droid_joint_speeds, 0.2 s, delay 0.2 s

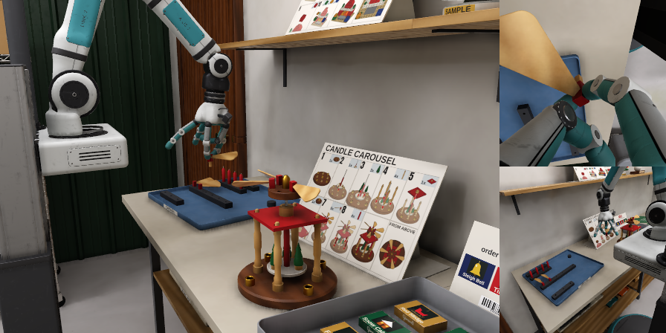R joints 4 9 131 2 48 -135, 408 -17 253, -13 3 -99, -62 77 11, 158, tips 0 27 97, 11 -3 146, 69 94 130, -69 95 129, -13 -3 147. Torso joints 816. Base. Camera -14 -1262 506, 39 89 -22, 91 -41 -2

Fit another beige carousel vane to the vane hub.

[0.74, -0.03, -0.13, 0.08, -0.06, 0.39, 0.00, 0.000, 0.000, 0.000, 0.000, 0.000, 0.000, 0.000, 0.000, 0.000, 0.000, 0.000, 0.000, 0.000, 0.000, 0.000, 0.000, 0.000, 0.000, 0.00]
